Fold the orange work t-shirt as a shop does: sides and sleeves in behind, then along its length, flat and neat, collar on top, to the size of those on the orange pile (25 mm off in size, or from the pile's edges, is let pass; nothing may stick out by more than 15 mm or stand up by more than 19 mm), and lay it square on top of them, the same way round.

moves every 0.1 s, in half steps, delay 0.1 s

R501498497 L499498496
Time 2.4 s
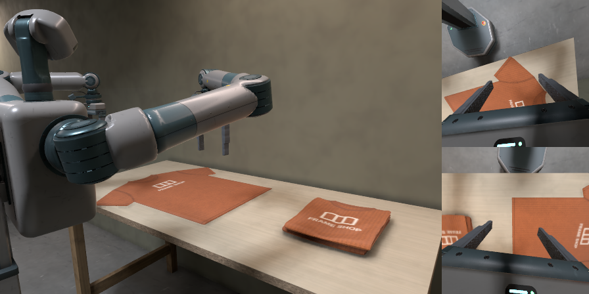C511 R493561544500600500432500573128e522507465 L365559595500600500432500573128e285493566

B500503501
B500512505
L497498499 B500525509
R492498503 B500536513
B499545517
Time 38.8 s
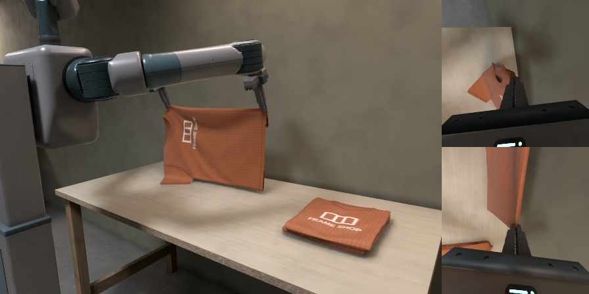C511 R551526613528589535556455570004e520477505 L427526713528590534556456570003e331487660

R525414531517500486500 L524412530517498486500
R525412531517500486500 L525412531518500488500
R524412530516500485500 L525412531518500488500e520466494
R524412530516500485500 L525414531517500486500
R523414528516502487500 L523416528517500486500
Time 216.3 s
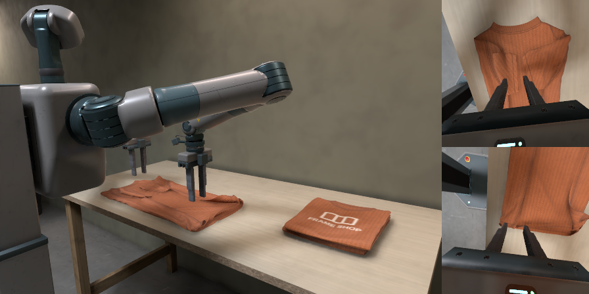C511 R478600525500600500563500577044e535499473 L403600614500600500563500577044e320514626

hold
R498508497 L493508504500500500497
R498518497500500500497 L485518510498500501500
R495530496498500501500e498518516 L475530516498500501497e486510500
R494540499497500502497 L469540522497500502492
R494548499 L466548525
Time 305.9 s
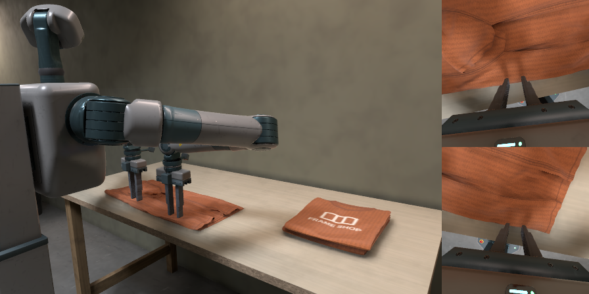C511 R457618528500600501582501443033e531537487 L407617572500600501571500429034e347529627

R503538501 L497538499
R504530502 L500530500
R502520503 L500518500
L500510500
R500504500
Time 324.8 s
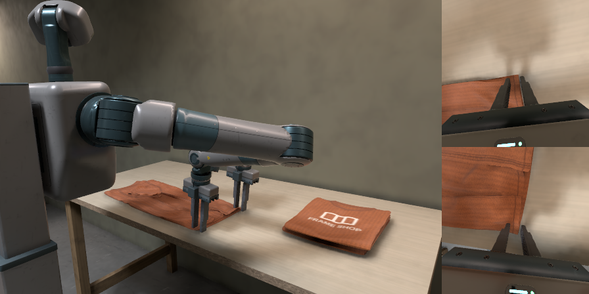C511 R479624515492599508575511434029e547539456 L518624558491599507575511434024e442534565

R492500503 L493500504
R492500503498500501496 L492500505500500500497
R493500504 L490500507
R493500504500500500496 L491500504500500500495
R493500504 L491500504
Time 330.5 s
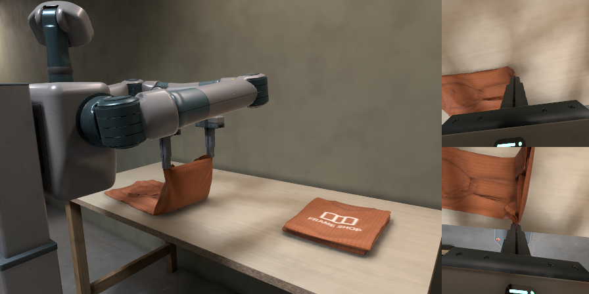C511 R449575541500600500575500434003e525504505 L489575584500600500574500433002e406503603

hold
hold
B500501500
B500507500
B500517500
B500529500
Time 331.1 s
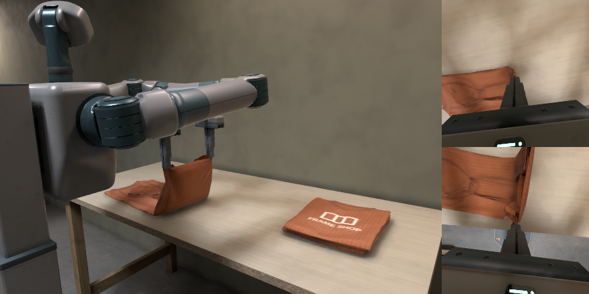C511 R447575542499600501575501434003e523504507 L487575586499600500574501433002e403503605

B500540500
B500549500
B500556500
B500561500
B500564500
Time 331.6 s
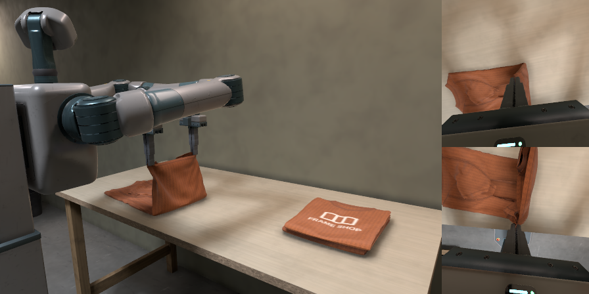C511 R425575560500600500575500434003e501504524 L465575604500600500574500433002e381503622

B500564500
B500563500
B500560501
B500555500
B500547500
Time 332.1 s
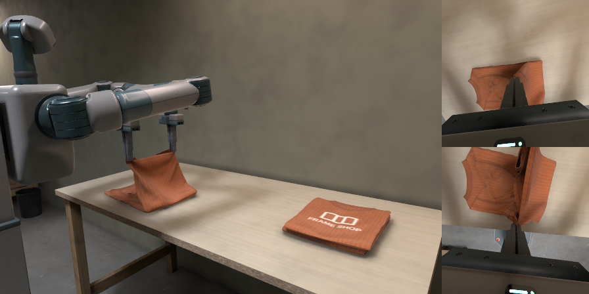C511 R398575582500600500575500434003e475504545 L438575625500600500574500433002e355503643

B500538500
B500528500
B500517500
hold
hold
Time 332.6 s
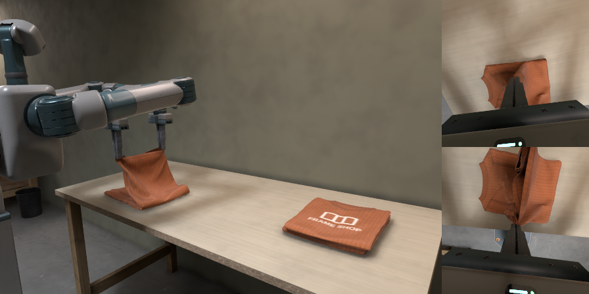C511 R388575590500600500575500434003e465504553 L427575633500600500574500433002e345503651

B500500500
hold
hold
hold
hold
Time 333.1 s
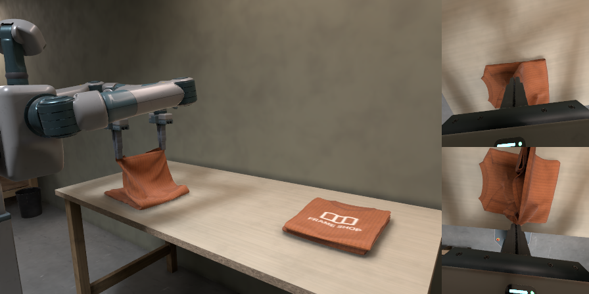C511 R388575590500600500575500434003e465504554 L428575633500600500574500433002e345503651

hold
hold
hold
hold
hold
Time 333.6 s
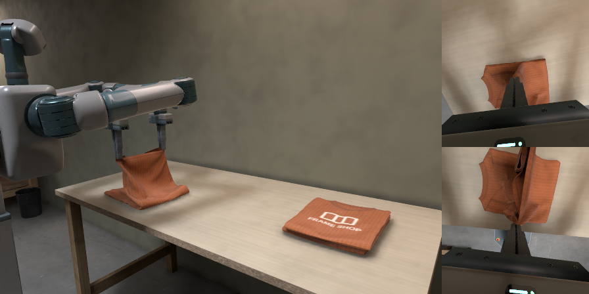C511 R388575590500600500575500434003e465504554 L428575633500600500574500433002e345503651

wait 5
R496504505 L496504505
R493512512499502498500 L494512509499500498500
R490520518498502497500 L491522515498502497500
R486526523498502497500 L490526521
R484532527498502497500 L488532525498502497500
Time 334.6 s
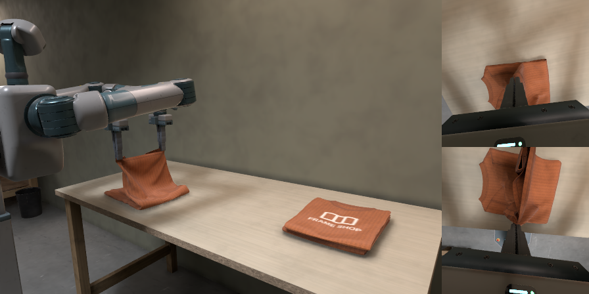C511 R388577592501600499574499433003e462506557 L427578635501600499574499433002e343505653

R483534528498504497500 L486534526498502497500
R482538531498504497500 L484540527497502495500
R479540530498504497500 L483540528497502495500
R477544531499502496500 L480544528497502495500
R476544530499502496500 L478544529499502496500
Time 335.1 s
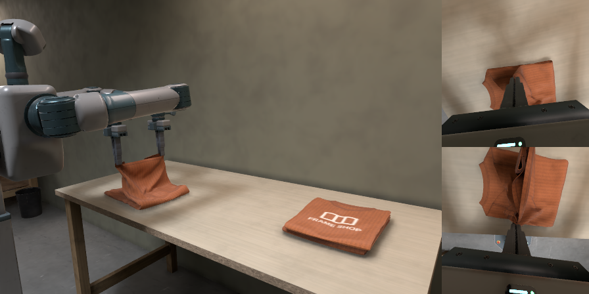C511 R384585598503600497573496431003e456511564 L424586641503600497573495432002e337512657

R475544528499502496500 L477544527499502496500e474528515
R476544525498502497500 L478544524498502497500e477528513
R478544524498502497500 L479542523497502495500e477528513
R479542523498502497500 L480540520
R480538520 L480538518498502497500
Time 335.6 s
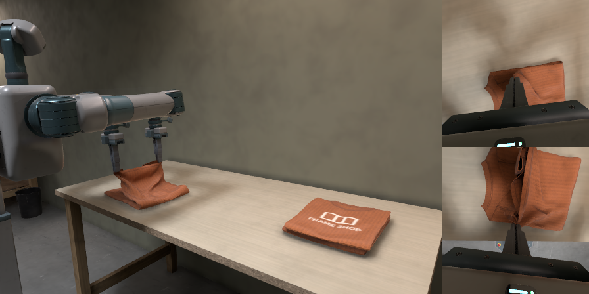C511 R379595605506600495572492431003e449517570 L420595647506600495572492431002e331517660

R480536518498500497500 L481534515498502497500
R483530514 L484528513
R485524510 L485524510
R492516505 L492514505
hold
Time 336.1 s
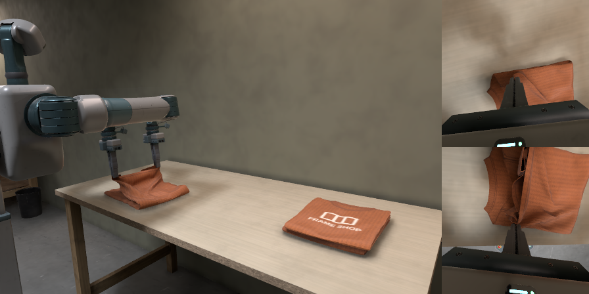C511 R375602608508599493571490431003e444521574 L416602650508600494571490430002e327521662

R499500498
hold
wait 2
R501498497
L502498496
R502498496
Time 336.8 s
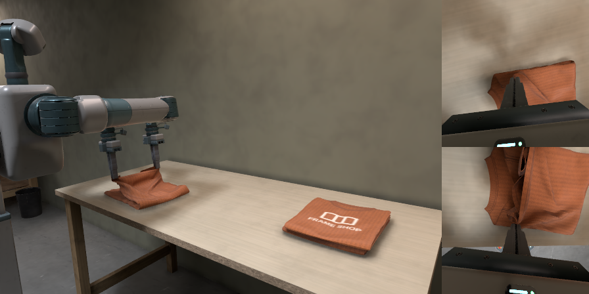C511 R375603609507600494571490431003e444521574 L416603651508600494571490430002e327521662

hold
hold
hold
R496502501499500498500 L496502501499500498500
R489508505 L491508504
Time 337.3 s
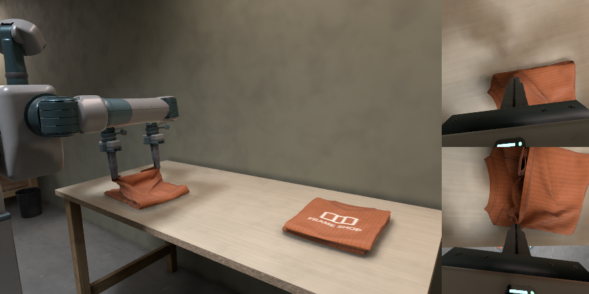C511 R375603609508600494571490431003e444521574 L416603650508599494571490430002e327522661

R484516508498500497500 L485516510498500497500
R480520513498500497500 L483522514498500497500
R478526514498500497500 L479526516498500497500
R475528516498500497500 L478528517497500495500
R475532516498500497500 L478530517
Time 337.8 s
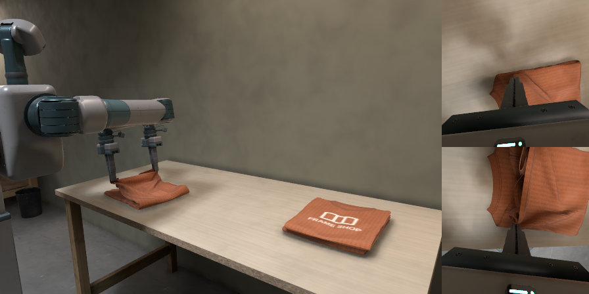C511 R371608612510599491571487431003e438524578 L413608654510599492571487430002e322525663

R475532516498500497500 L476532518497500495500
R475532516498500497500 L477532515
R477532515498500497500 L478532517497500495500
R479532511499500496500 L480530513e481520503
R480530510499500496500 L482528512498500497500e481516503
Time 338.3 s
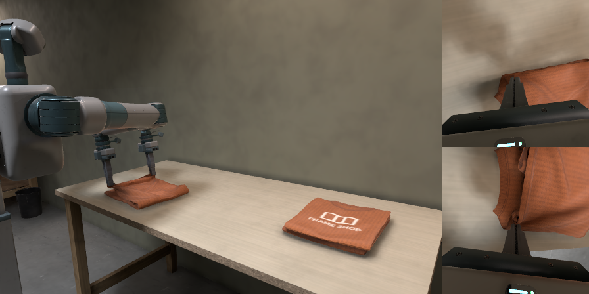C511 R366615615513599489571483431003e429529582 L408615658513599489570483431002e316530665

R485524510498500497500 L484524508498500497500
R487520506 L487520506
R492512503 L492512503499500498500
R496506501
hold
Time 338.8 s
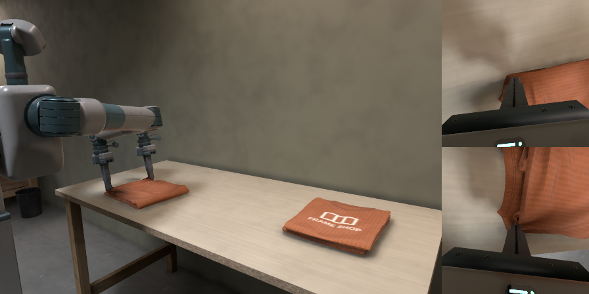C511 R363619617514598488570481431003e425532584 L405619659515598488570481431002e313532665

L499498498
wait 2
R507486500502500499500
R513474501504500499500
R522462505506500501500
R528454506507500500500
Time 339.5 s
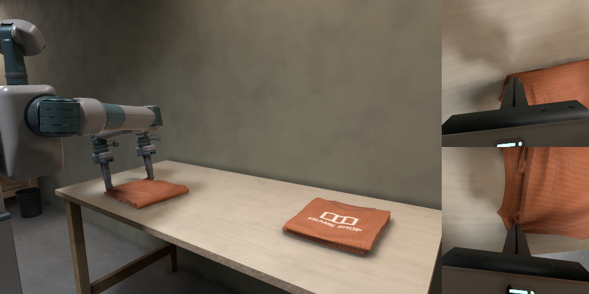C511 R365617618515598489570482431003e427530583 L405619659515598488570481431002e313532665

R534448509507500500500
R540442510507500500500
R544440509510500501500
R549436509511502502500
R553436508511502502500
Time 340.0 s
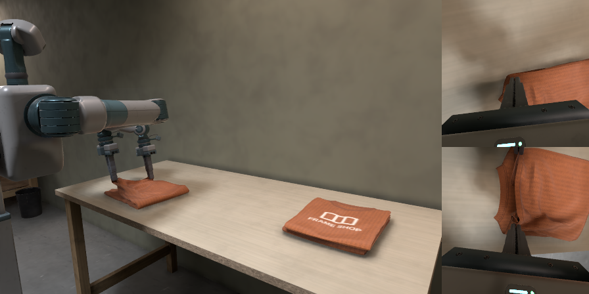C511 R372606620514599496570487430003e436521579 L405619659515598488570481431002e313532665

R556436509511504502500
R559438510511506502500
R560438508513506501500
R558444508513506501500
R556448509513506501500e548462459
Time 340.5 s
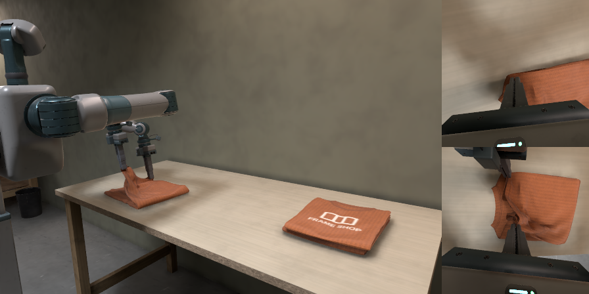C511 R385593623512599504568495427003e447513572 L405619659515598488570481431002e313532665

R553454508511506502500e543470463
R550458508511504502500
R544466505510504501500
R537474505510504501500
R524482504
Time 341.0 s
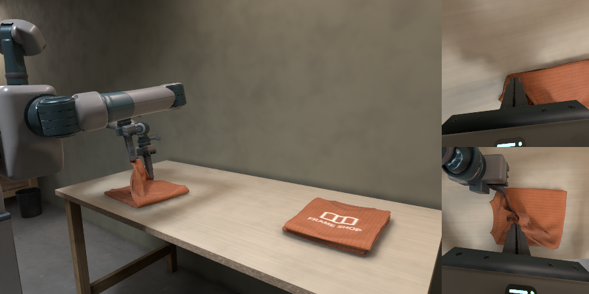C511 R395584625511599511566501425003e455508565 L405619659515598488570481431002e313532665

hold
hold
hold
hold
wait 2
R494506499
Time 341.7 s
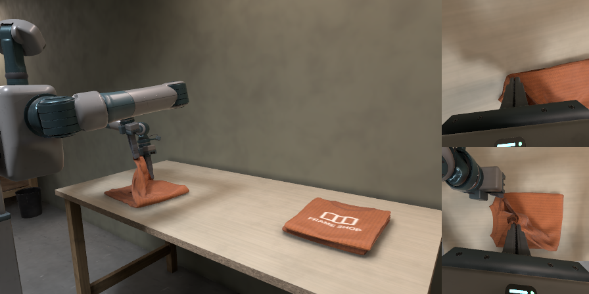C511 R397583625511599513565503424003e456507564 L405619659515598488570481431002e313532665

R489516502499498498500
R484526505496498498500
R481530508496498498500
R479532509496498498500
R476536506496498498500
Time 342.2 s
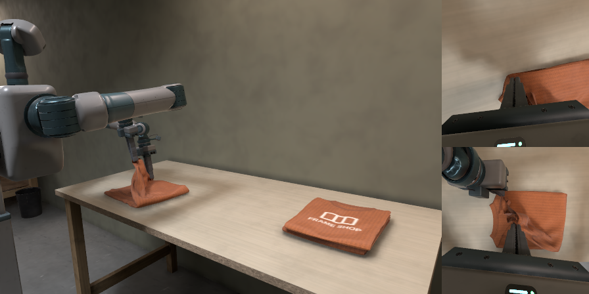C511 R394588627512599511566500425003e452510567 L405619659515598488570481431002e313532665

R474540505496498498500
R473542506493498497500
R472544504493498497500
R471546502493498497500
R469548501495498496500
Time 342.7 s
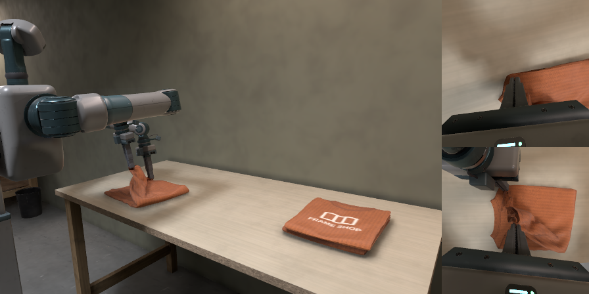C511 R389597628514599506567495426003e445516573 L405619659515598488570481431002e313532665

R467550497493496497500
R467550493493496497500
R466550491493496497500
R464548488493498497500
R461544487493498497500
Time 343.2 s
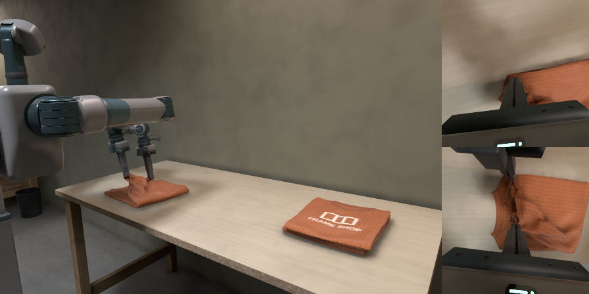C511 R381608628516599501569490428003e438523578 L405619659515598488570481431002e313532665

R459538484493498497500
R458534480492498498500
R457528478492498498500
R456524473493498500500
R458520472493498500500
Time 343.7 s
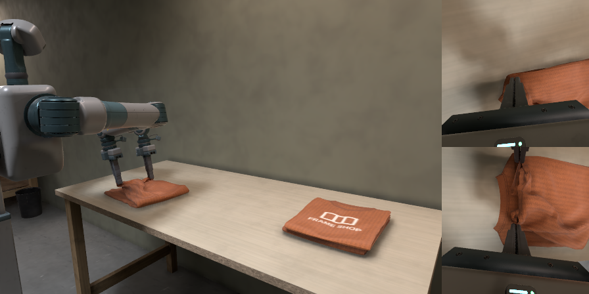C511 R372616624518598496570485430003e430528582 L405619659515598488570481431002e313532665

R463516472
R464512471494500502500
R467508471
R473506473494500502500
R476502475
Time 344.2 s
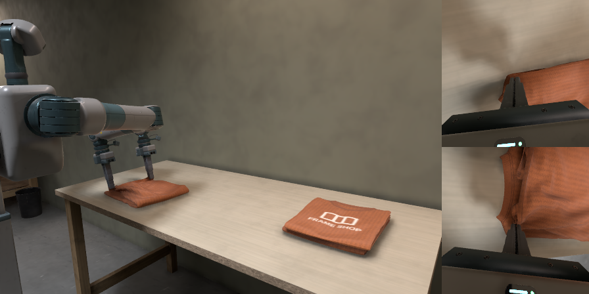C511 R365619619517598492570482431003e425531584 L405619659515598488570481431002e313532665

R484500482
R491498489498500501500
hold
hold
hold
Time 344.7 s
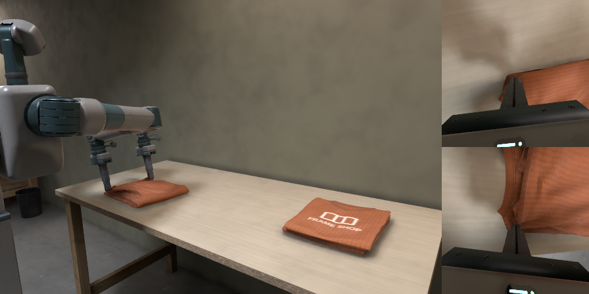C511 R363619617517598491570482431003e424532584 L405619659515598488570481431002e313532665

hold
R501490497
R499482498500502500500 L498494497
R499474498 L498492497500502500500
R496470498 L498490497
R494472499502502499500 L498492497
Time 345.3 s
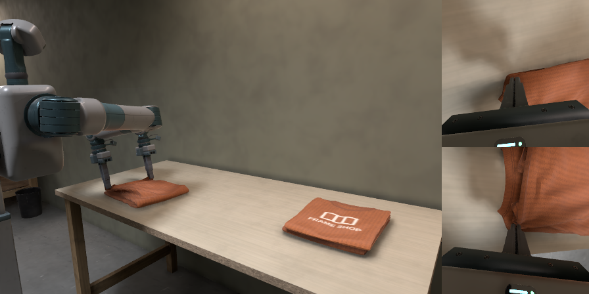C511 R363616617517598490570482431003e424530584 L405619659515598488570481431002e312532665

R494474502 L496492498500502500500
R492482503500502500500 L496492498
R491486504500502500500 L496494498502504499500
R489490505 L496494498
R489492505500502500500 L494496499
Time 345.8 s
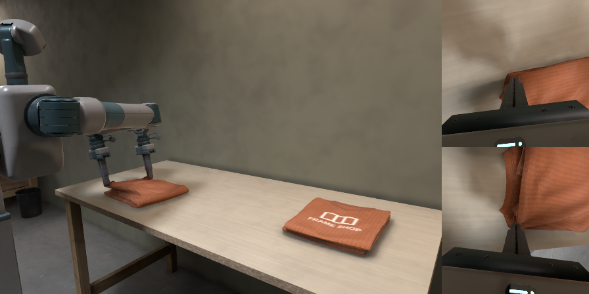C511 R361612618517598491569482429003e423528585 L404618659514598488568481429002e311531665

R489494505500502500500 L496496501500502500500
R491496504 L496498501
R492498503502502499500 L497498499
hold
R499498498
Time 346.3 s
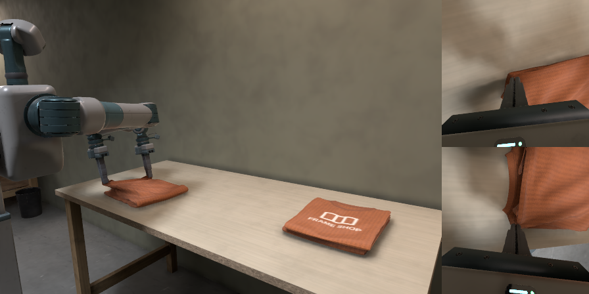C511 R359612619517598491568482429003e421528586 L403618660514598488568481429002e311531666

hold
hold
hold
R505494492499500503500 L503488493
R510490489 L506480491
R516484485501500504500 L512470485503500501500
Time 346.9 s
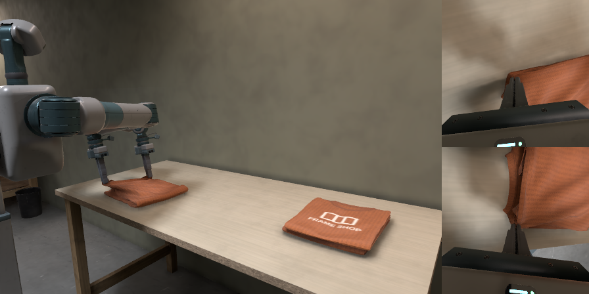C511 R360611619516598491567482428003e422528585 L403617660514598488568481429002e311531666

R519478481501498504500 L515464483502500503500
R524474478499498506500 L519458478503498505500
R527470475499498506500 L522452476
R532466472499500506500 L525448472503498505500e533470493
R534460468501500504500 L528442470e538464492
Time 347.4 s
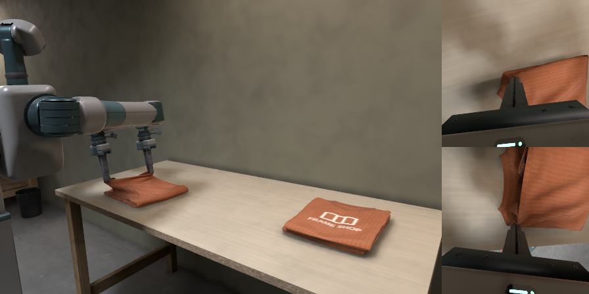C511 R364607615513599491569485429003e430525582 L407609656512599490569484429002e316526665

R538452463501500504500e557468470 L532436465503500505500
R542446458502498506500 L537434462503498505500
R549434454503498505500 L544426457505498504500
R553426449503498505500 L548422452505498504500
R557420444503498505500 L553418446504498507500
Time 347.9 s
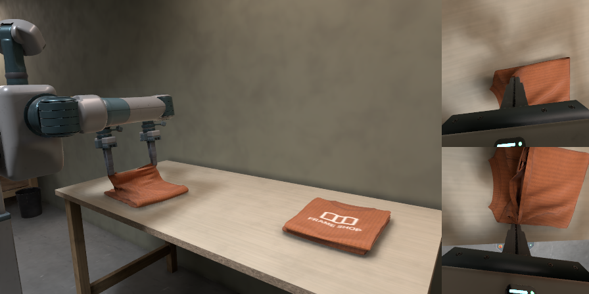C511 R373596607509599493570489429003e444517574 L415596649509599492570488430002e326517662

R557414441 L557416444504498507500
R561414439501498504500 L559418440e579450460
R561416439502498503500 L560418442505500504500
R561420439502500503500 L560422442
R559426440 L558426443504500502500
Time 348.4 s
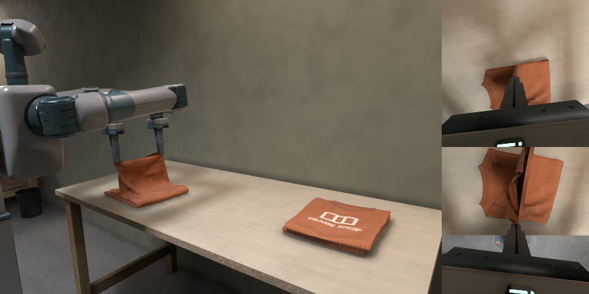C511 R386578596506600496571493430003e459506560 L427579637505600495571493430002e341506654

R557430441499500503500 L556430442
R555434445499500503500 L555434445501500502500
R553438446501500502500 L552438447501500502500e563464447
R551442450501500502500 L550442448501500502500
R548446452 L547444451503500501500
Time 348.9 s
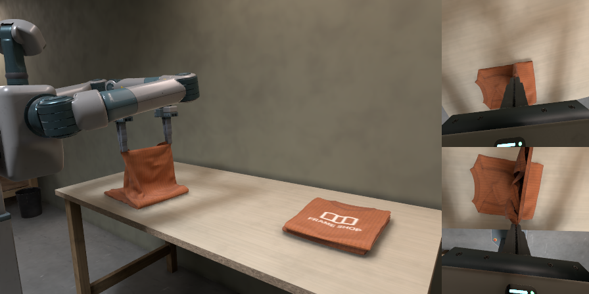C511 R398564584503600497571496430003e470498544 L439565626504600496571495430002e354498644

R544450454 L545450452503500501500
R539456458500500500500 L542456458
R535460463 L537460462
R531466468 L531466468
R526472474500500500500 L525470472
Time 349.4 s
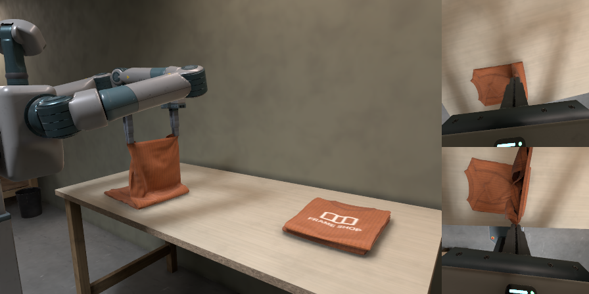C511 R407555576503600498571497430003e476495533 L448556618503600498571496430002e363494635

R514482481 L515480483
L506490491500500500500
hold
L496498501
hold
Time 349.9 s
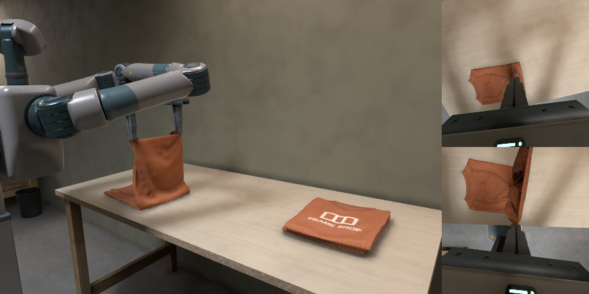C511 R411552572503600498571497430003e478493527 L452552614503600498571497430002e366493631

hold
hold
hold
R496498501 L496498501
L494498502
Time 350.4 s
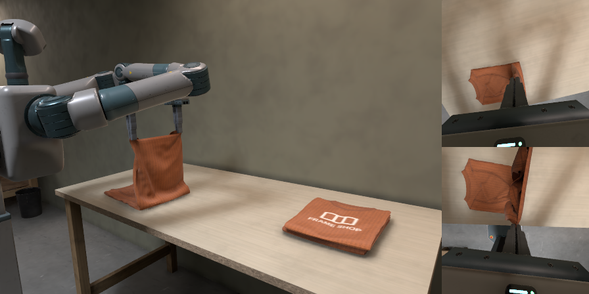C511 R411552572503600498571497430003e478493527 L452552614503600498571497430002e366492631

hold
hold
hold
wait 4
R503496493501500502500 L502494492
R508492487 L507492486501500502500
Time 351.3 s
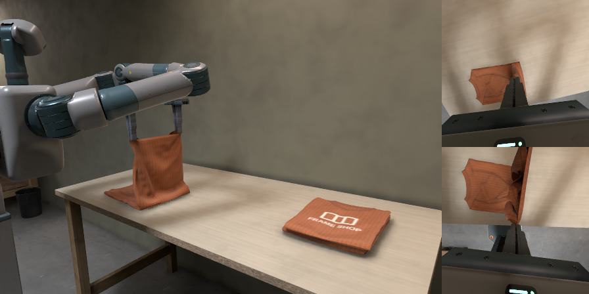C511 R410552572503600498571497430003e478493527 L452552614503600498571497430002e366493631

R516490480e516500463 L516490480
R518490476501500502500 L519488478504500502500
R520490475502500503500 L520488475504500502500
R519488478 L521488477
R517488479 L517490479
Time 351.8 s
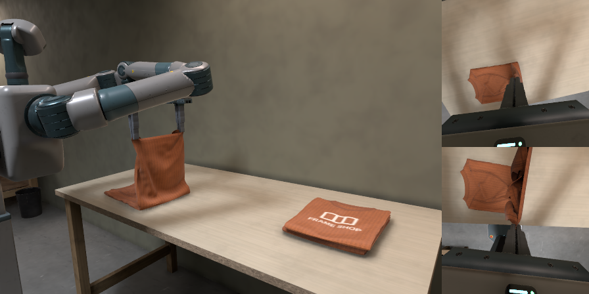C511 R415550568501600499571499430003e482493519 L456550610501600499571499430002e372492624

R515490483503500501500 L516490480501500502500
R510492489 L508492487
R503494493
R499496496500500500500
R497498499
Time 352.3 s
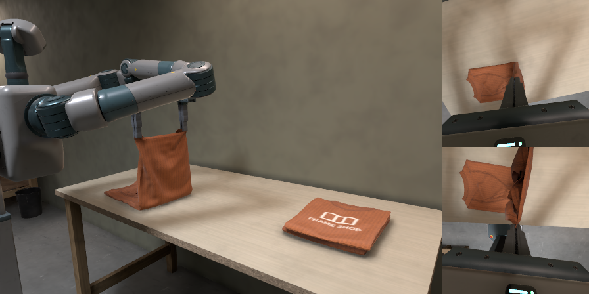C511 R418549565500600500571500430003e483494514 L459549607500600500571500430002e375492620

hold
hold
hold
hold
L496498501
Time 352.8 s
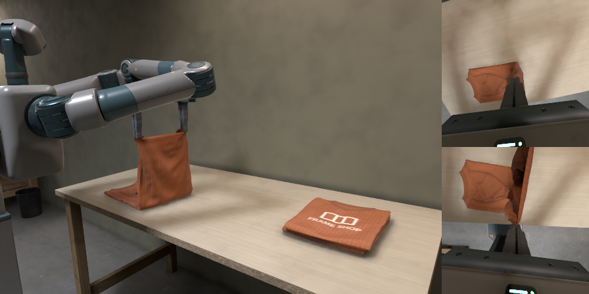C511 R418549565500600500571500430003e483494514 L459549607500600500571500430002e375492620

R494498502 L494498502e504496495 B500499500
R492498503 L492498503
R492498503 L492496503 B500497500
R491498504 L492498505 B500496500
R489498505 L490498507 B500496500
R488498508 L487498506 B500496500
